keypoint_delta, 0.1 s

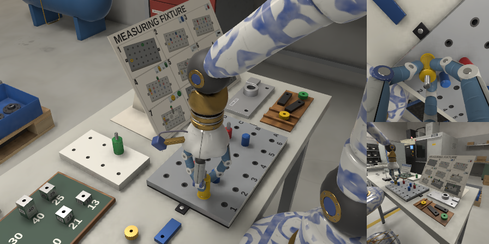R 38 527 509, -1 100 -1, 28 1 96, 17, tips 0 -17 146, 15 3 145, -11 14 146. Base. Camera 593, 0 60 80, 100 1 0

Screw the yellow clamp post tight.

R501498499503501515498500486t501519489i471500484m516470482 B500500500
